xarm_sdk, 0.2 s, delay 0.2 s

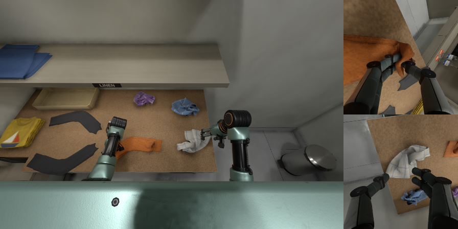R 381 -201 972, 9 17 -98, 9 98 18, 49, tips 0 -34 146, 12 32 146, -12 32 146. L 325 372 841, -45 42 -79, -58 54 61, 0, tips 0 7 146, 12 -6 147, -12 -7 147. Base. Head 0 58. Camera 121 0 1618, 53 0 -85, 0 -100 0
right.set_servo_cartesian([381.0, -200.8, 971.9, 169.6, 3.9, 173.8])
right.set_gripper_position(328)
right.move_thumb(0.0, -33.9, 145.9)
right.move_index(11.5, 31.8, 146.4)
right.move_middle(-11.5, 32.1, 146.4)
left.set_servo_cartesian([325.4, 372.1, 841.0, 142.1, -0.1, -132.9])
left.set_gripper_position(0)
left.move_thumb(0.0, 7.1, 145.9)
left.move_index(11.5, -5.7, 146.8)
left.move_middle(-11.5, -7.0, 147.0)
base.move(0.0, 0.0, 0.0)
head.move(0.0, 58.0)

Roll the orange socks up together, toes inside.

right.set_servo_cartesian([381.0, -200.7, 971.8, 169.6, 3.9, 173.8])
right.move_thumb(0.0, -33.6, 145.9)
right.move_index(11.5, 32.2, 146.2)
right.move_middle(-11.5, 32.8, 146.1)
left.set_servo_cartesian([332.1, 365.1, 841.4, 129.7, 0.0, -133.3])
left.move_thumb(0.0, -19.8, 129.5)
left.move_index(11.5, 15.2, 135.7)
left.move_middle(-11.5, 15.0, 135.6)
base.move(0.0, -0.2, 0.0)
head.move(0.0, 57.9)
